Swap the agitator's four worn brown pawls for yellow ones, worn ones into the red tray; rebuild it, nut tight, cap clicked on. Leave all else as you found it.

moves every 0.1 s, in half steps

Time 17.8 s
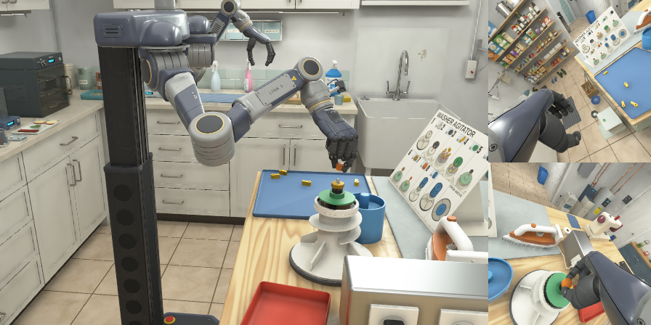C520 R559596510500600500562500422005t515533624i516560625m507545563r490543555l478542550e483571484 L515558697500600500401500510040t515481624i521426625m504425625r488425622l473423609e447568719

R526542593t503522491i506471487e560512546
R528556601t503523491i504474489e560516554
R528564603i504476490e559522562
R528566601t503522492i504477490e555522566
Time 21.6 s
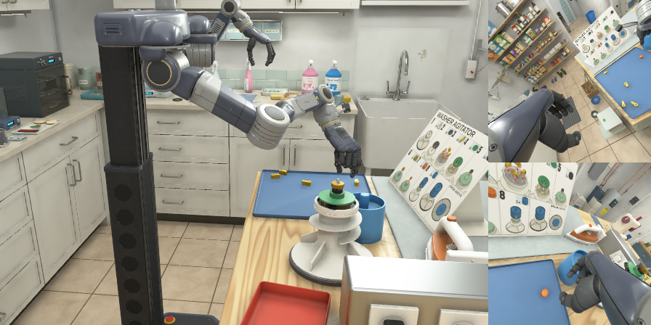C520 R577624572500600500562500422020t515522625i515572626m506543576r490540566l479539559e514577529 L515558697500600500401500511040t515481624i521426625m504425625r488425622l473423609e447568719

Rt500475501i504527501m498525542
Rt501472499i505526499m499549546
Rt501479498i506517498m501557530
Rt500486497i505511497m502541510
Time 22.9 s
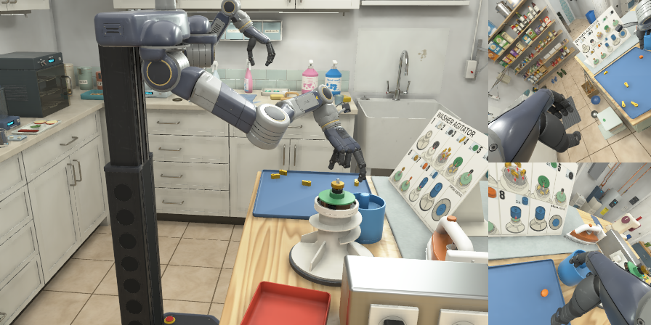C520 R577624572500600500562500422096t515488623i524606624m507607625r490540566l479539559e514577529 L515558697500600500401500511040t515481624i521426625m504425625r488425622l473423609e447568719

R498478498
R496456492t500509502i500492502m500496500
R489448470500506500500t500517502i500483502m500488500
R480452443500512500500t500516501i500484501
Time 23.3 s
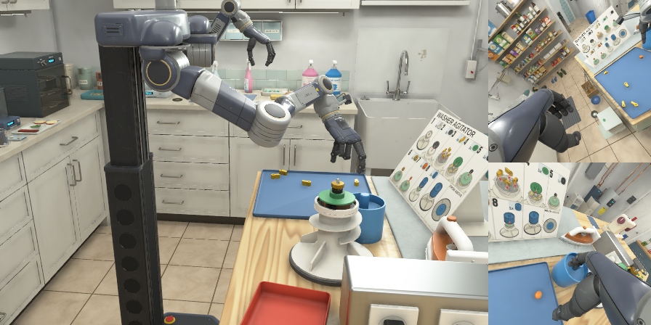C520 R576615568500600500560500420082t515499625i524594626m507599625r490540566l479539559e515575527 L515558697500600500401500511040t515481624i521426625m504425625r488425622l473423609e447568719

R470454411500516500500t500511500i500489500m500488500e483490437
R463456385500520500500t500510500i500490500m500488500e473492423
R461456376500524500500t500514500i500489500m500488500e463496421
R461456374500524502500t500513500i500489500m500488500e461490424
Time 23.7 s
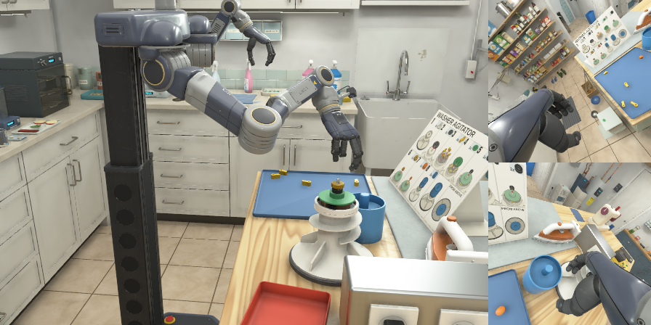C520 R569605543501600501546500411054t515514625i524580626m507585625r490540566l479539559e509574511 L515558697500600500401500511040t515481624i521426625m504425625r488425622l473423609e447568719

R461456376500524502500i500496500m500488500e460464416
R461456378498524500500t500502500i500495500m500495500e456442412
R461456378498524500500t500502500m500495500e451440420
R463462383500522502500t500503499i500496499m500498499e445454432
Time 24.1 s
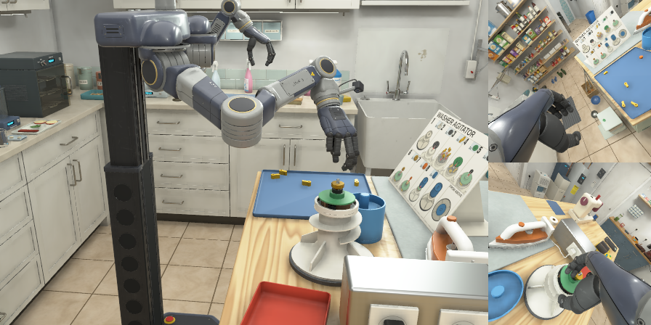C520 R561596516501600500529500404041t515519625i524574626m507576625r490540566l479539559e498564492 L515558697500600500401500511040t515481624i521426625m504425625r488425622l473423609e447568719

R468474405500518502500t500501500i500499500m500497500e454454448
R475488429500514500500e462452460
R486508459e475464475
R493522482e488478489
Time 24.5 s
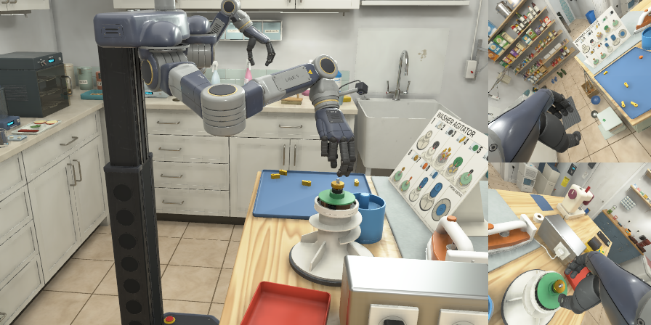C520 R556595503500600500522500402039t515520625i524574626m507574625r490540566l479539559e489555482 L515558697500600500401500510040t515481624i521426625m504425625r488425622l473423609e447568719

R498516494e496490496
Re500498500
hold
R496500500
hold
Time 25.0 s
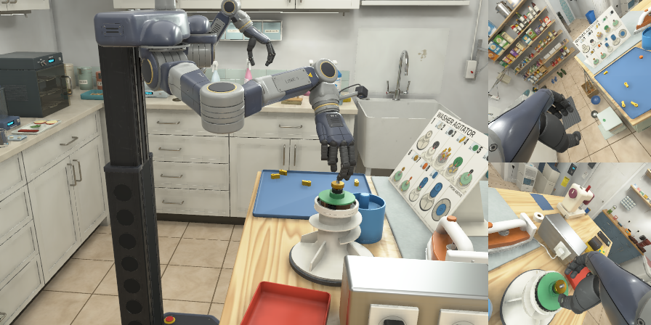C520 R556597503500600500522500402039t515520625i524574626m507574625r490540566l479539559e488554482 L515558697500600500401500511040t515481624i521426625m504425625r488425622l473423609e447569719

hold
hold
R498514502e502492500
R498530502t500505500i500495500m500496500e502490500
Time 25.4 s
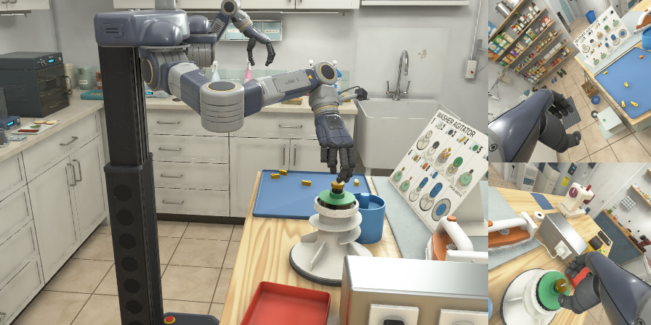C520 R556599503500600500522500402039t515520625i524574626m507574625r490540566l479539559e488553482 L515558697500600500401500511040t515481624i521426625m504425625r488425622l473423609e447569719

R498534500i500494500m500495500e500500500
R498530500t500505500i500494500m500495500e502504502
R498518500t500505500i500494500m500495500e502506502
Rt500505500i500495500m500495500
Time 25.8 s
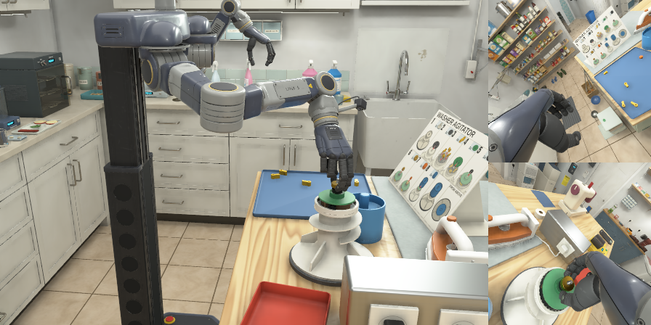C520 R557604503500600500522500402027t515526625i524567626m506568626r490540566l479539559e488553482 L515558697500600500401500511040t515481624i521426625m504425625r488425622l473423609e447569719

Rt500501500i500498500m500499500
Rt500507498i499495498m500496498r500500499
Rt501517495i499491497m499492497r500500497l500500497
Rt502525491i498486496m499488495l501500497
R496498500500496500500t502524491i498486496m499488495r500500497
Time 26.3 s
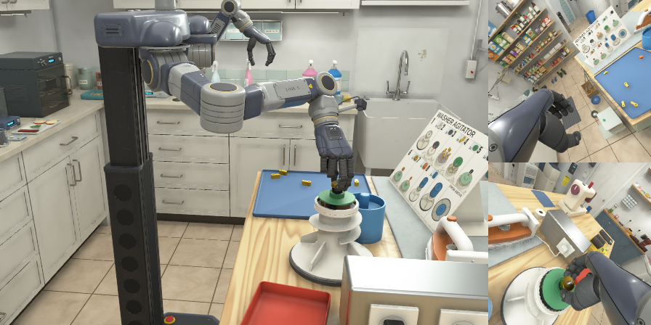C520 R557605503500600500522500402022t515529624i524566625m506567625r490540563l479539557e488554482 L515558697500600500401500511040t515481624i521426625m504425625r488425622l473423609e447569719

R496498500500472500500t502525491i498485495m500486495r500500497l501501498
R496498498500444500500i498484495l501500498
R496498498500416500500r500500497l500500498e426486463
R496500498502398500500t502524491i497485495m500487495r500500497l500500498
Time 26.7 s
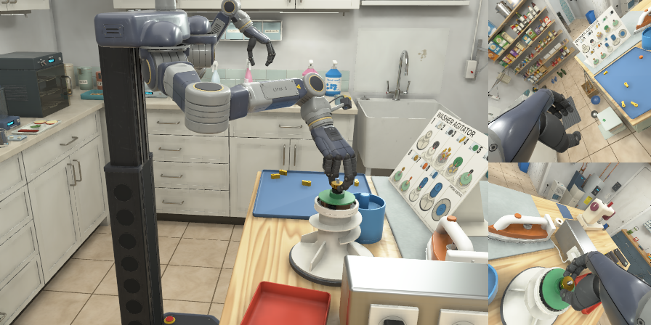C520 R556605503500600500558500418021t515529624i524565625m506566625r490540560l479540555e478552476 L515558697500600500401500511040t515481624i521426625m504425625r488425622l473423609e447569719

R496500498502396500500t502522492i497487496m499489495l500500498e401490466
R496500500500402500500t502520493i498488496m499490496r500501497l500501498e419478477
R496500500500410500500t501519494l500501498e435478485
R496500498502420500500
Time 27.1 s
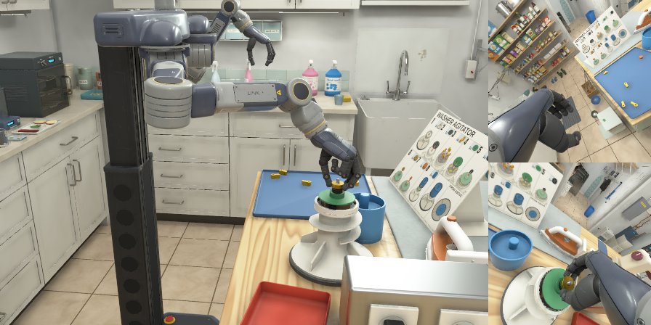C520 R556604503499600499598501479021t516529624i524565625m506566625r491541557l479541552e461548471 L515558697500600500401500510040t515481624i521426625m504425625r488425622l473423609e447568719

R496500498502426500500t501521493r499501499l500501499
R498500498502428500500i498487496m500489496
R498500498502428500500r499502499
R498498498502428498500t501523492
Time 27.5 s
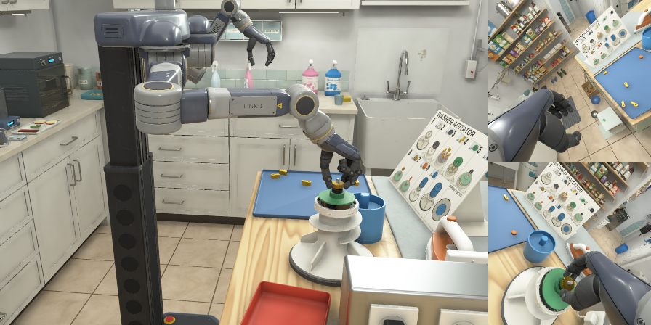C520 R556604502500600500594501534021t516529624i524565625m506566625r490542556l478541551e458552471 L515558697500600500401500511040t515481624i521426625m504425625r488425622l473423609e447568719

R500498498500420500500e537554515
R498500498500406500500
R498500498500396500500
R500500498500390500500
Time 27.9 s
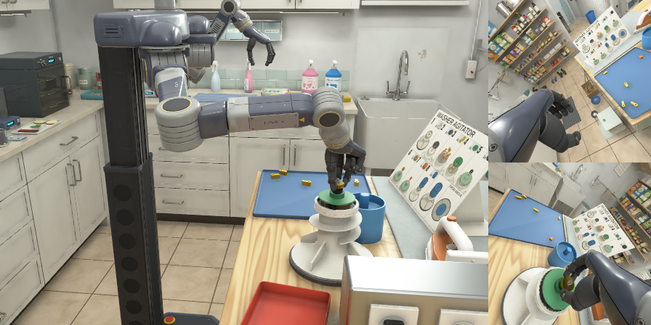C520 R556604502500600500551500586021t516529624i524565625m506566625r490543556l478542551e470560475 L515558697500600500401500510040t515481624i521426625m504425625r488425622l473423609e447568719

R500498500500394500500t500514496i498492498m500493498
R500498500500410500500t500502500i500499500m500499500
R498498500500436500500t500499500i500501500m500501500e563472531
R498498500498470500500t500498500i500502500m500503500
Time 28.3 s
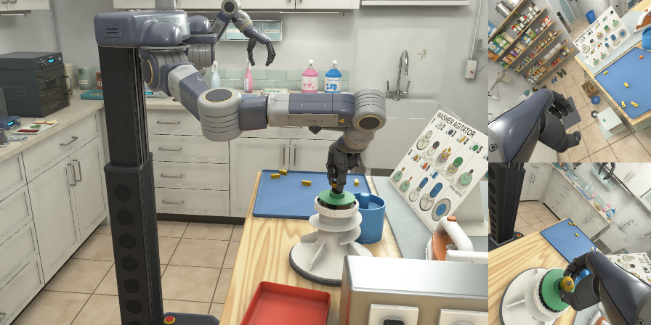C520 R557604502500600501487499599024t516527625i524566626m506566625r490543556l478542551e489556482 L515558697500600500401500511040t515481624i521426625m504425625r488425622l473423609e447569719

R498498500498502500500t499497500i500504500m500504500
R496500498498536500500t499495500i500506500m500506500r500499501l500499501
R496500498498566500500t499495500i500504500m500504500r500499502l500499504
R496500498498592500500t499497500r500498506l500499503e410526464
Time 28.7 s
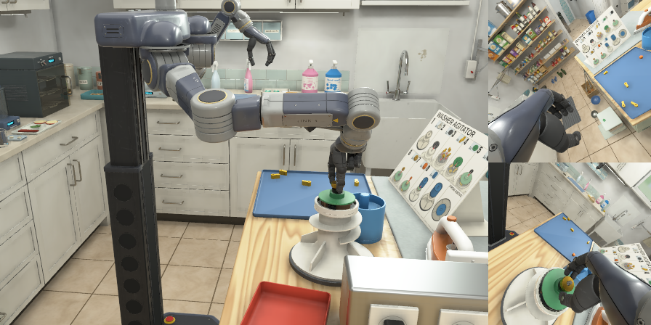C520 R557605502500600500511500599034t516522624i524572626m506572625r490542557l478541552e482558479 L515558697500600500401500511040t515481624i521426625m504425625r488425622l473423609e447569719

R496500500500606500500r500499504l501499506
R496500500500606498500r500498504l501499504e405512474
R496498502500602498500m501500500r500498503l501499504
R496498502500592498500r500499503e439482484
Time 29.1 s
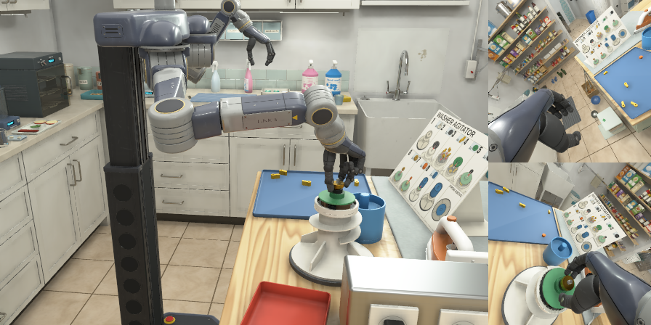C520 R556605502499600500578501562036t515521624i524572626m506572625r490540562l479539558e462561473 L515558697500600500401500510040t515481624i521426625m504425625r488425622l473423609e447568719

R498498504500584498500i499500500
R498498502500580498500r500500502l500500501e482484495
R498500502502578498500r500500502
R500500500502578500500r500501501
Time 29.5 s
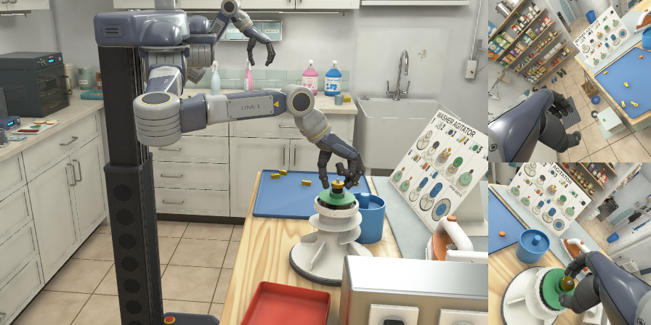C520 R556604503500600500600500506036t515521624i523572626m507572625r490539565l478539559e457557472 L515558697500600500401500510040t515481624i521426625m504425625r488425622l473423609e447568719

R498498500500582500500r500501501
R498498500498592500500
R500498502500598500500e581502519
R502498500500606500500
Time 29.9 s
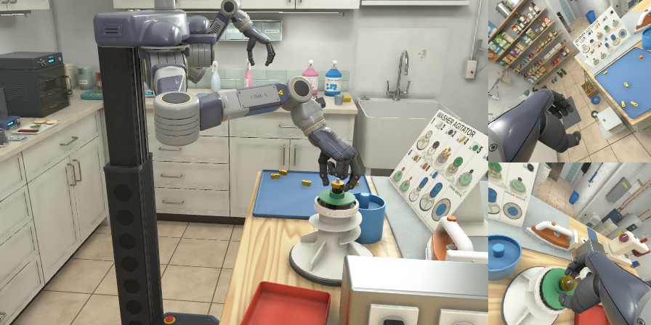C520 R556604503500600501581500442036t515521624i523572626m507572625r490540566l478539560e468557474 L515558697500600500401500511040t515481624i521426625m504425625r488425622l473423609e447568719

R500498498498608500500t500506500i500494500m500495500e604506540
R498500502498592502500
R498500502500570502500i500494500m500495500
R496500500500538502500t500505500i500496500m500495500
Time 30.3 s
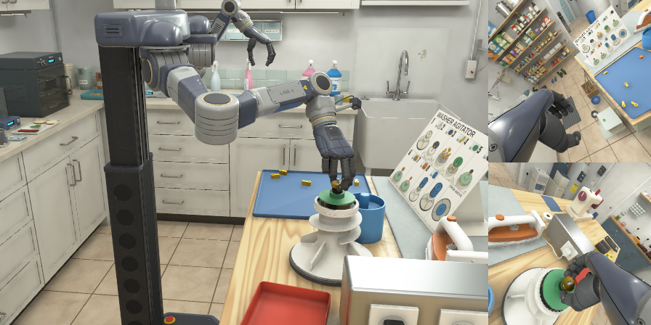C520 R557604503501600500526500404026t515526625i523567626m507569626r490540566l478539560e486560482 L516558697500600500401500511040t515481624i521426625m504425625r488425622l473423609e447568719

Rt500506499i500496499m499496499
Rt501516495i499492497m499492496r500500497l501500498
Rt502525491i498488496m499488495
R494498500500494502500t502523491r500500497l501500497
